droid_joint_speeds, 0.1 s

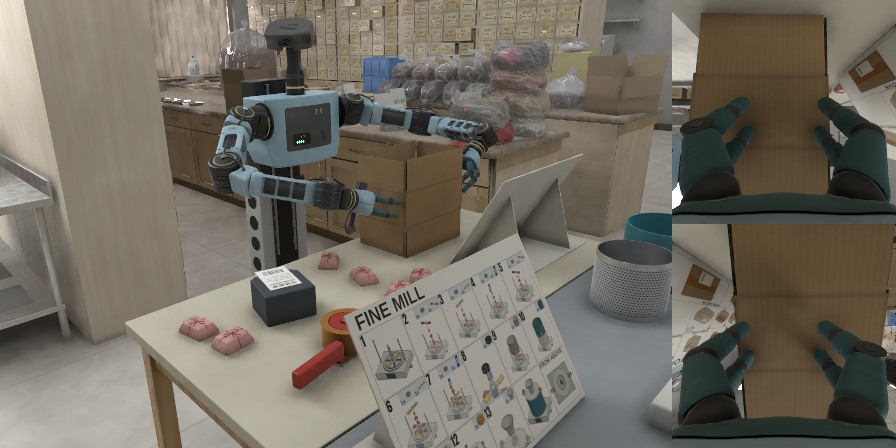R joints 61 46 -69 77 -38 62 4, 542 -89 952, 0 94 -33, -100 0 0, 70, tips 19 -43 131, 19 43 131, -19 43 131, -19 -43 131. L joints 66 55 -65 71 -50 79 7, 543 224 958, 0 -82 -57, 100 0 0, 70, tips 19 43 131, 19 -43 131, -19 -43 131, -19 43 131. Torso joints 667. Base. Camera 1522 -1144 1396, -71 63 -33, 67 74 -3

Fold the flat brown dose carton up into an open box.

[0.00, 0.15, 0.07, 0.00, 0.05, 0.14, -0.10, 0.13, 0.000, -0.045, 0.000, 0.000, 0.045, 0.000, 0.000, 0.071, -0.004, 0.000, -0.070, -0.005, 0.07, 0.04, 0.02, -0.20, -0.04, 0.26, -0.23, 0.07, 0.000, 0.075, 0.001, 0.000, -0.088, 0.000, 0.000, -0.115, -0.008, 0.000, 0.111, -0.009, 0.000, 0.000, 0.000, 0.00]
